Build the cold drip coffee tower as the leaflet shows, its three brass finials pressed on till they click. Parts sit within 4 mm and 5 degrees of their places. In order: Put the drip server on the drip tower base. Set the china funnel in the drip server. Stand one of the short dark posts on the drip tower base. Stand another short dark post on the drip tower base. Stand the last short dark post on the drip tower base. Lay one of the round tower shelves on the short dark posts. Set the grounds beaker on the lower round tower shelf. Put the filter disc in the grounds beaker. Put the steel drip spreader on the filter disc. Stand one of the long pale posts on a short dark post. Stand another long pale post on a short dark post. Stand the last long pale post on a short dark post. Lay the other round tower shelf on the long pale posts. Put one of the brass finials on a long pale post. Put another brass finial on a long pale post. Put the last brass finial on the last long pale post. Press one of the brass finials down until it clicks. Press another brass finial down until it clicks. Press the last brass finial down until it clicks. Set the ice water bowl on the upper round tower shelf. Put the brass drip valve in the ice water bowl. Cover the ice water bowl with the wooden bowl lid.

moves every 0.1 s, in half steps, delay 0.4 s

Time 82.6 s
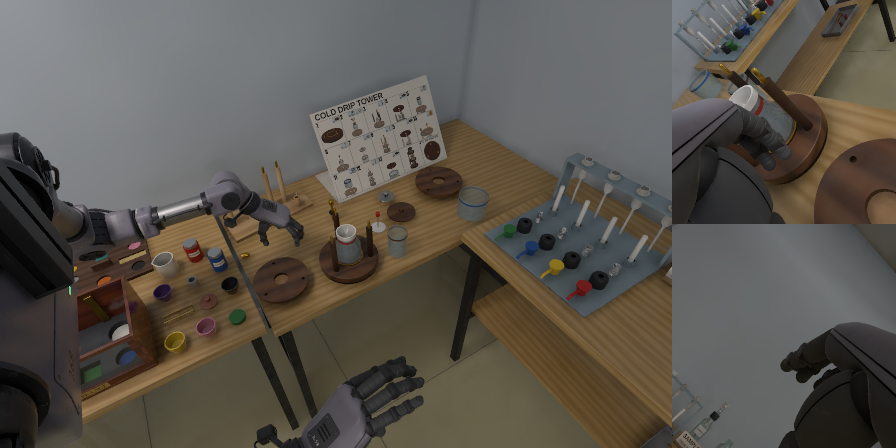C544 R504649307580550533535416541096t515488623i526605624m505606625r484606622l460602603e400644222 L439701441500600503400500505074t515498625i524409626m505409625r489460566l473462559e351641399

L491526493
hold
L498502501500500500500
hold
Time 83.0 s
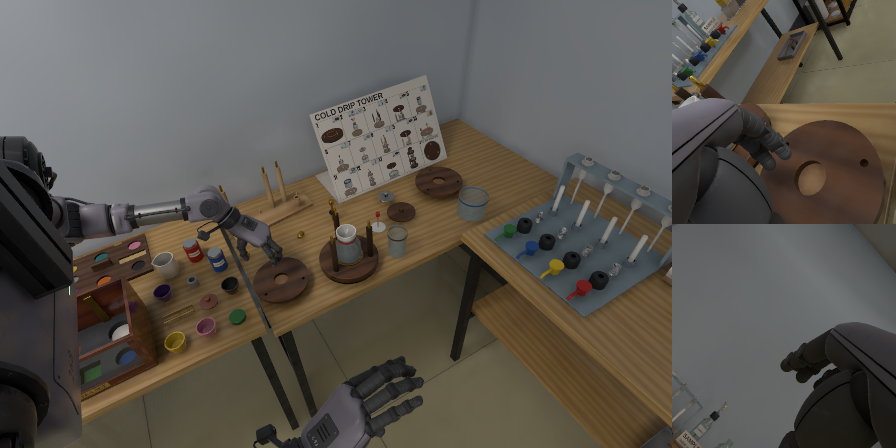C544 R504649307580550533535416541096t515488623i526605624m505606625r484606622l460602603e400644222 L425708433500600500403500525074t515498625i524409626m505409625r489460566l473462559e338633401

hold
L503522501
L505544502
L506552500
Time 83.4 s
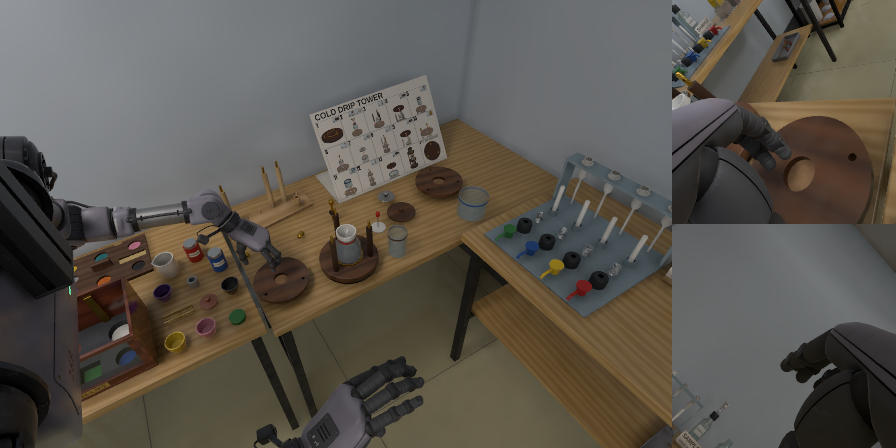C544 R504649307580549533535416541096t515488623i526605624m505606625r484606622l460602603e400644222 L425711433500600500404500526074t515498625i524409626m505409625r489460566l473462559e338635400

L502546499
L498538501
L500526500
L500516500
